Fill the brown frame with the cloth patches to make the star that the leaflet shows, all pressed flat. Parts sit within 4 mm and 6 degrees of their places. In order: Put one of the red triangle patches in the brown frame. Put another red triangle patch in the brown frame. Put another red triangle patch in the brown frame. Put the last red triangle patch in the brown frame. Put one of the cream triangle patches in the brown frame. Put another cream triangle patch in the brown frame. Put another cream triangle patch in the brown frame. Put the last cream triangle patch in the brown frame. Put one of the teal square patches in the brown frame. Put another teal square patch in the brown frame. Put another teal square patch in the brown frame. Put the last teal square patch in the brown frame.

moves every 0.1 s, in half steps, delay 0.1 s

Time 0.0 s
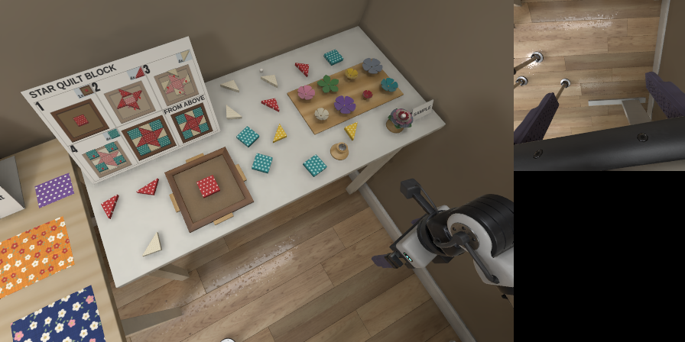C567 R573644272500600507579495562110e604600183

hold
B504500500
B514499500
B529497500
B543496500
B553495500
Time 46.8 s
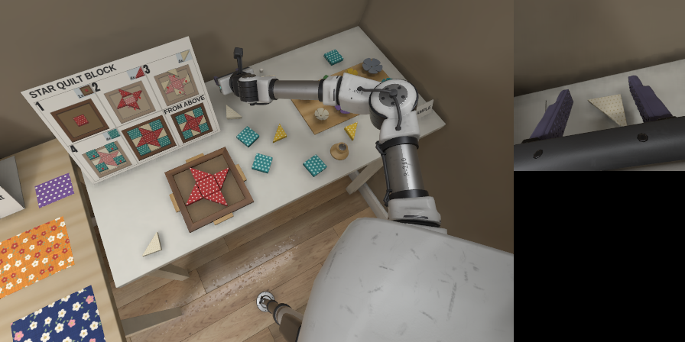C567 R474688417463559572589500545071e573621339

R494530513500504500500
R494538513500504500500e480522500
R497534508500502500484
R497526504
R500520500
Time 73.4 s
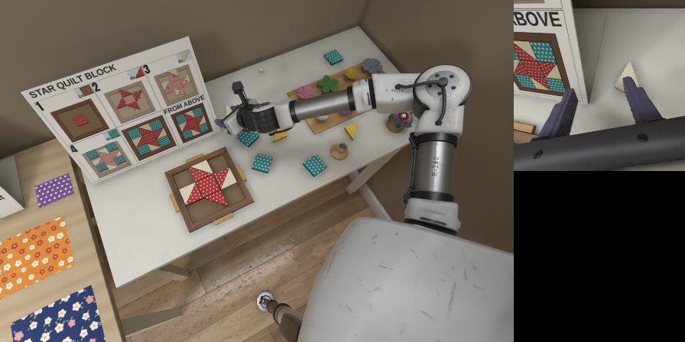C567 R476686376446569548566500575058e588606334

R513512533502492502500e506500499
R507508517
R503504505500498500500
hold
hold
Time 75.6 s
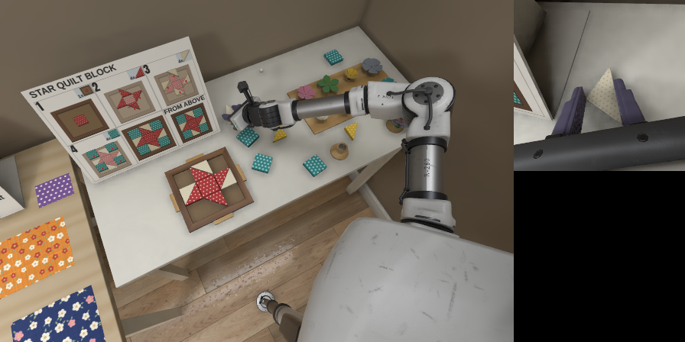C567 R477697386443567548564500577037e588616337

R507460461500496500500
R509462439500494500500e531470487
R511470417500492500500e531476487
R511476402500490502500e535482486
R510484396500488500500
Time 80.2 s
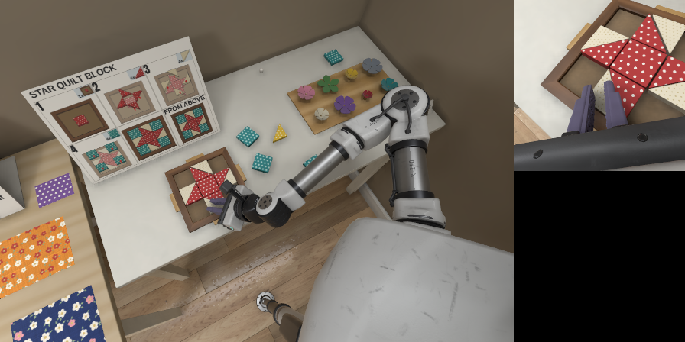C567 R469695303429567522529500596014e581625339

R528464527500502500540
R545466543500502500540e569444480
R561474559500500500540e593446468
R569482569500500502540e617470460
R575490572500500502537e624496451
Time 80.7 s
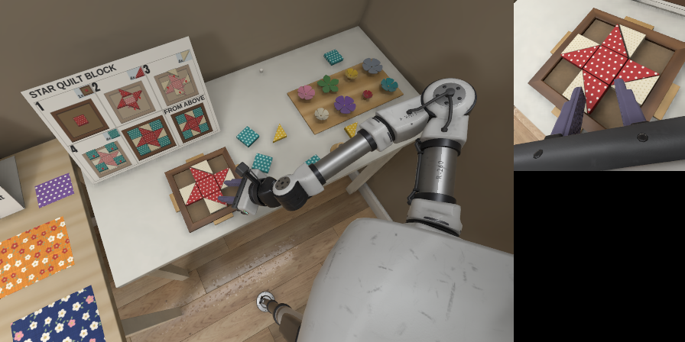C567 R479687314429566523530500595045e595614334

R575494572500500502500e613500445
R572498574e600498442
R571500571502500502500e577478444
R564504562e555472453
R552506550e539480464
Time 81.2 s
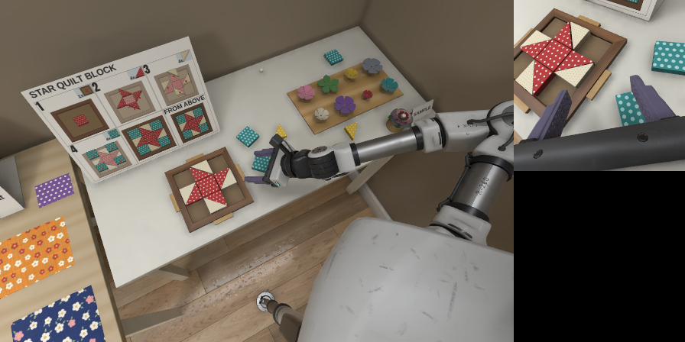C567 R499686332427565523530500595075e623611320

R538510537
R524514525
R512508512
hold
R500500500
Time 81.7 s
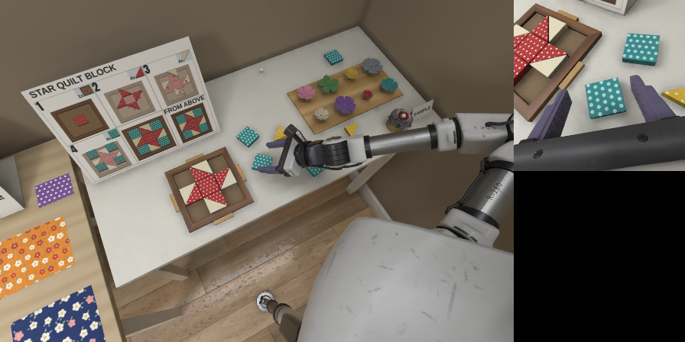C567 R506688340427565523530500595075e628608314

hold
R500504500500500502500
R494514501500498502500
R487526504500496500500
R487534504500496500500
R491534503500498500483
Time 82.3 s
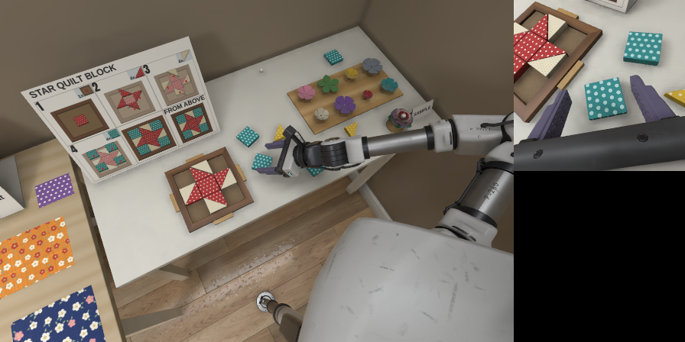C567 R505691340426564522529500596075e628611316

R498528502
R498520500
R500512500
hold
hold
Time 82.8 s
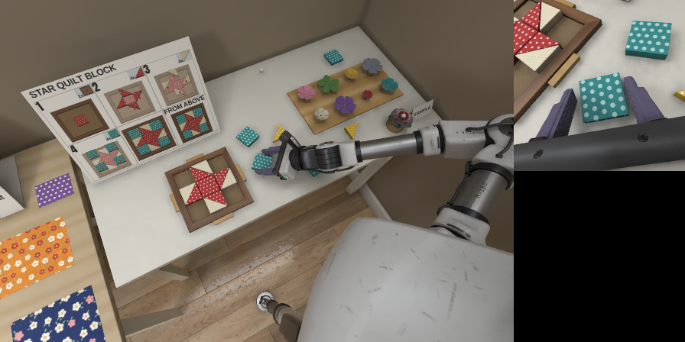C567 R504697340426564521528500596061e628619318

R500500498500500500489
hold
hold
hold
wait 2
R496484499500502500490e491480503
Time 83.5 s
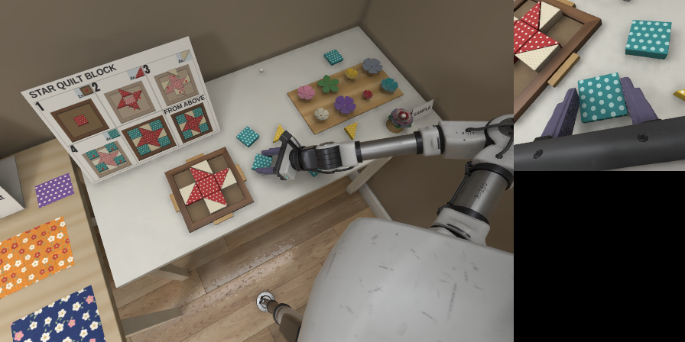C567 R504697340426564521528500596053e628619317

R486466498500504500500e489476504
R463456491500512500500e483512513
R439458487500524500500e472556530
R418468481500532500500e436588552
R406478479502536500500e399592564
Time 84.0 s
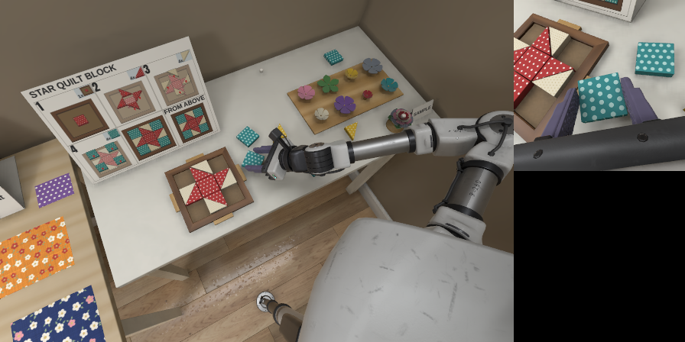C567 R495688338430564530539500592053e624621321

R403486477502538500500e371586565
R403492477502540500500e350570559
R403496477500540500500e334554546
R403498477500540500500e326542530
R403502477502538500500e325534512
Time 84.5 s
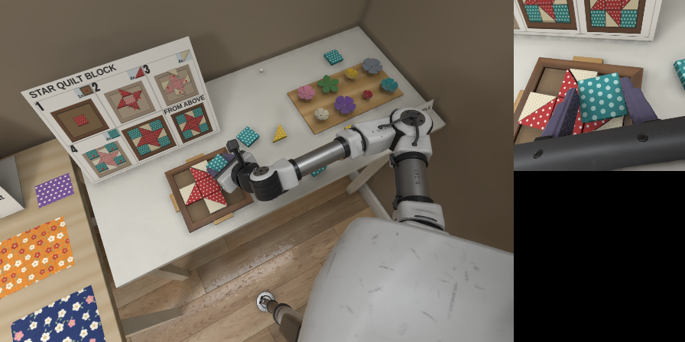C567 R469686332444565552568500573053e590640336

R405506475502538500500e328530494
R417510477502534500500e351512484
R430512482502528500500e375480482
R451518487500518500500e409464484
R469520492500512500500e445468490
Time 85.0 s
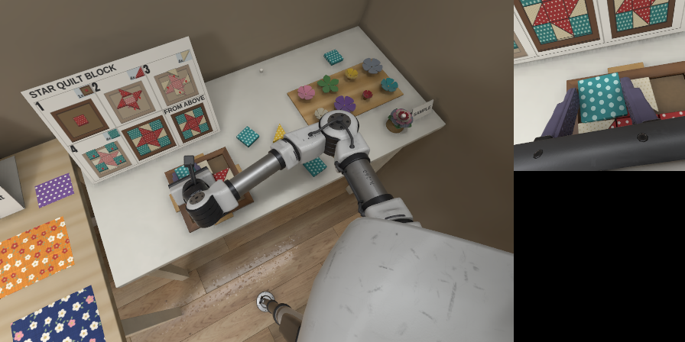C567 R447688327462564567587500549053e549644335

R486514498e471482493
hold
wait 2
R500500500
R500502500500500500504
R502506500e498496500
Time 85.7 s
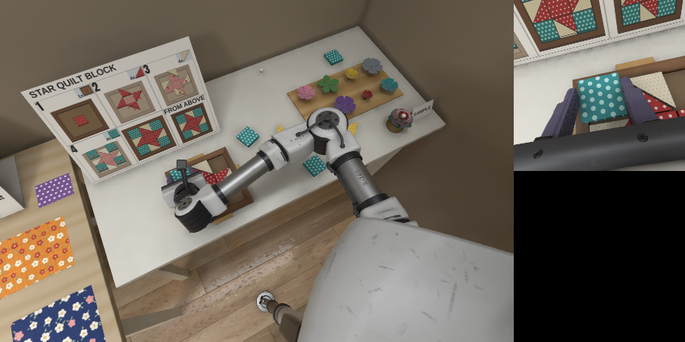C567 R445691326464564568589500546053e542640334

R502512502e498484502
R502514502e496480501
R500514500e492486499
R502512498
R504508499500500500510
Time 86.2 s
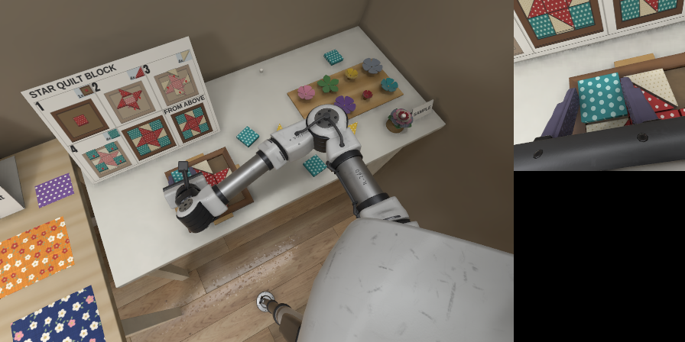C567 R445694326465564568589500546053e541637334

R504504499500500500508
hold
hold
hold
hold
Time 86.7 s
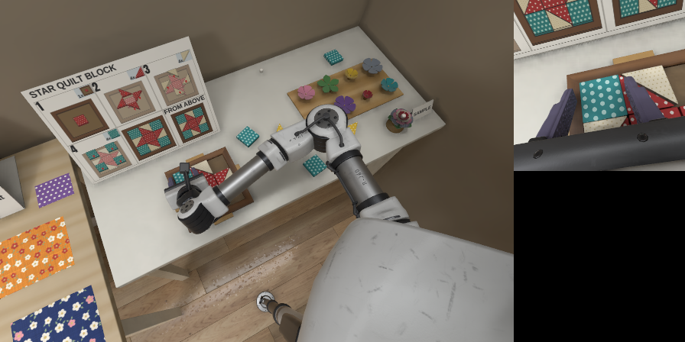C567 R446695326464564568589500546061e541637334

hold
R500496500500500500467
R498492498
R498492498
R500498500
R500508500
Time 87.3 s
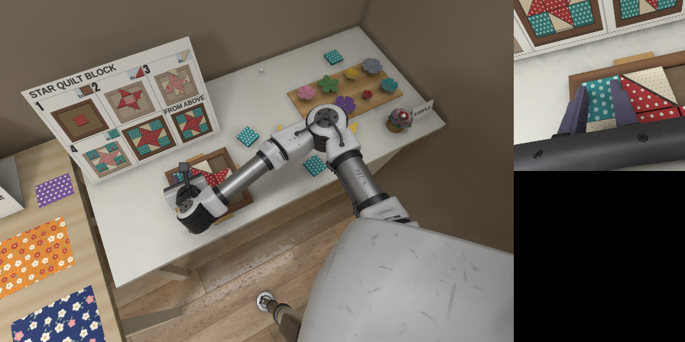C567 R445693326464564568589500546028e541637334

R500514500
R500510500
hold
hold
R506490503500500500540
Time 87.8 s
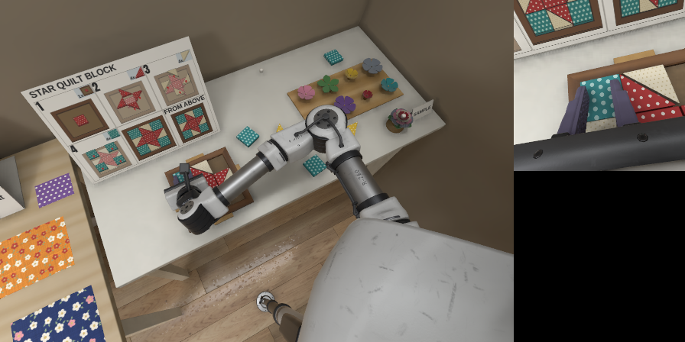C567 R445695326464564568589500546028e541638334

R513474508500498500540
R530464524500492500540
R548466539500488500540
R564472552500486500530e604466522
R573482558500482500500e621462517
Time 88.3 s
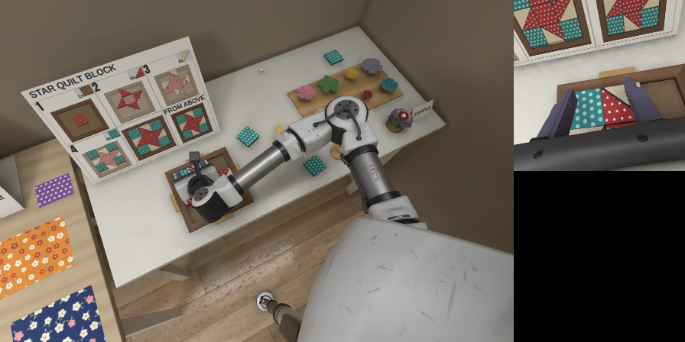C567 R453688332460564566586500552067e551633337

R579488561502482500500
R581494561502482500500
R580496563500482502500
R580500563500480502500e628468476
R579500561502480500500
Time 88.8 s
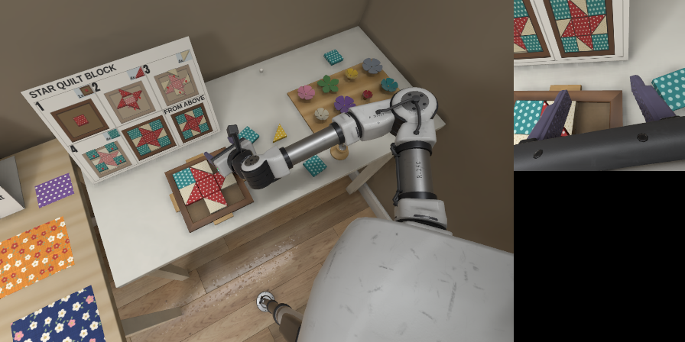C567 R474685348449563559576500565075e584626338

R577502558502482500500
R568504553500484502500
R555506544500488502500e564476469
R539510531500490500500e538482478
R527512521e527492486
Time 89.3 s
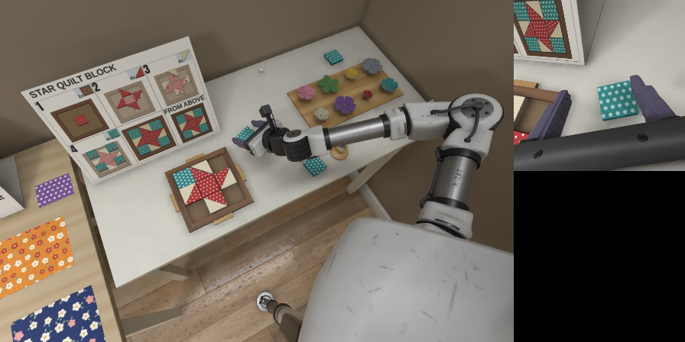C567 R490686360441561552566500575075e610618329

R514510511500498500500
hold
R500500500
hold
hold
hold
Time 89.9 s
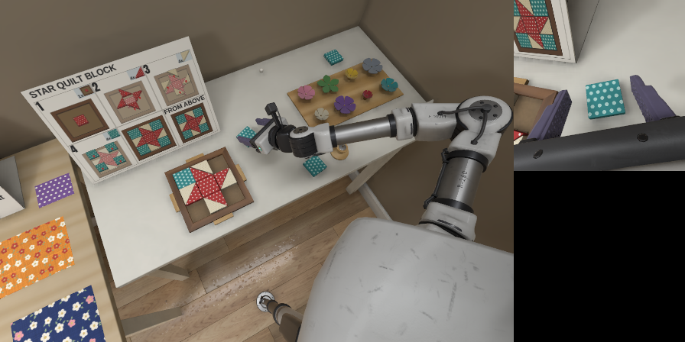C567 R494688363440561551564500577075e614618327

R493514505
R488528508500502500500
R491536506500504500500
R495534505500502500483
R498528502e495526503
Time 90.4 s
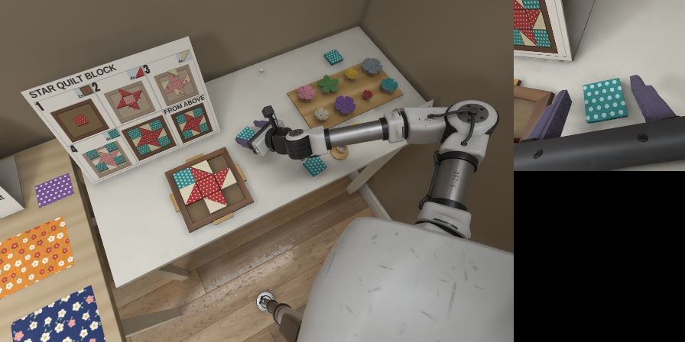C567 R492693364440561552565500576075e612623329

R498522500e493516503
R500512500
hold
hold
R500500500500502500489
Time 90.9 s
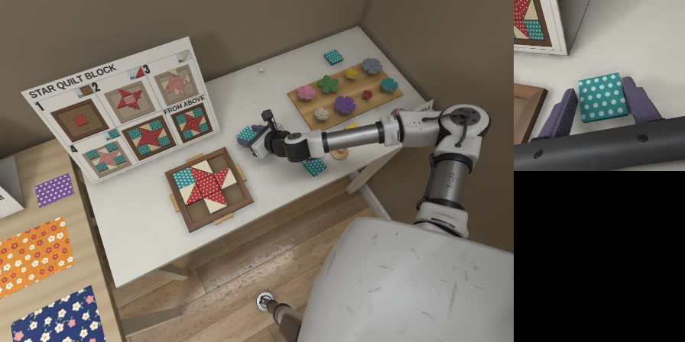C567 R492697365440561552565500576058e611627329

hold
hold
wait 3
R498486498500500500490
R495470493500502500500
R483458481500508500500e480472509
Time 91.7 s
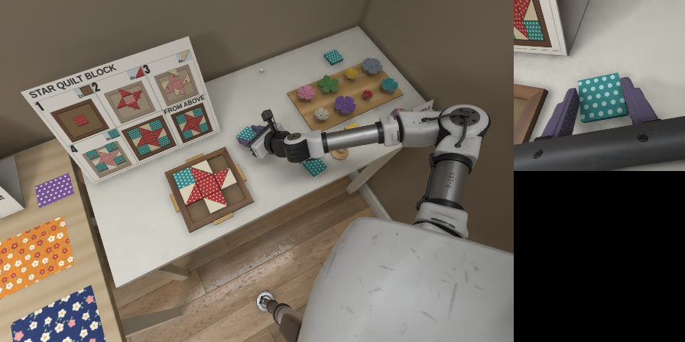C567 R492696365441561552566500575053e611627329

R467456466500514500500
R454466449500522500500
R444480437500526500500e415530534
R439492430500528500500e388530537
R441498433500528500500
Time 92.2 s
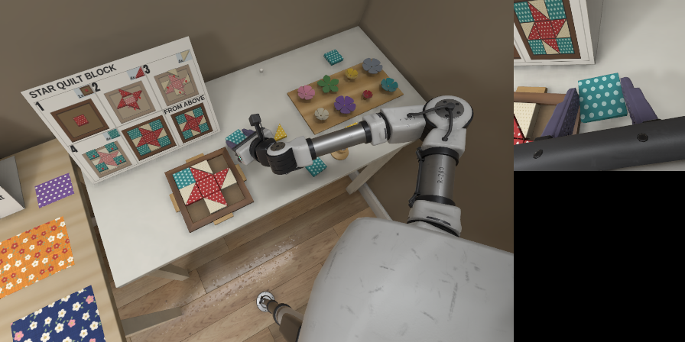C567 R483687354449562560576500565053e599627334

R450504440500524500500
R459510454502520500500
R473516469502514500500
R483518481500508500500
R492512490
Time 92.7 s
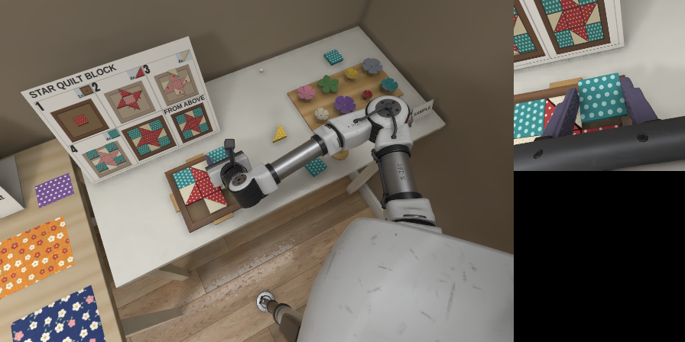C567 R471689340462561569588500548053e573635339

hold
hold
hold
R502506500500502500504
R502510500
R502514500
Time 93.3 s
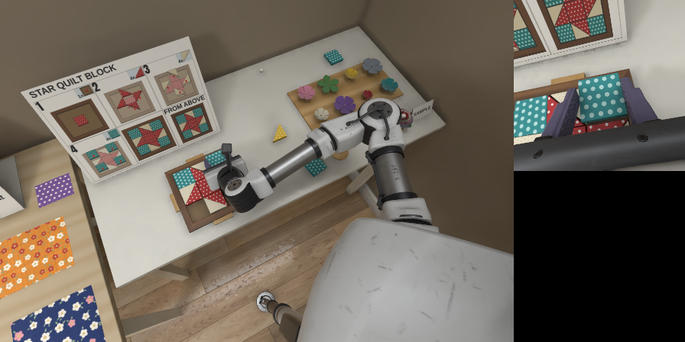C567 R470690339463561570588500547053e571637339

R500514500
R500512498
R499508496500500500510
R498504498500500500508
hold
